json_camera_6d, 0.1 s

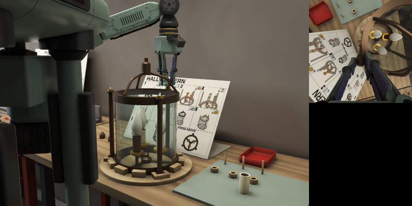R 48 -80 974, 0 98 18, -87 9 -48, 23. Base. Camera 367, 0 -98 -18
{"arm": {"position": [0.048, -0.080, 0.974], "rotation": [0.485, 0.155, -0.861, -0.874, 0.088, -0.477], "gripper": 0.023}, "base": [0.000, 0.000, 0.000]}

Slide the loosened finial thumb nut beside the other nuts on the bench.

{"arm": {"position": [0.047, -0.080, 0.974], "rotation": [0.853, 0.094, -0.514, -0.522, 0.153, -0.839], "gripper": 0.018}, "base": [0.000, 0.000, 0.000]}
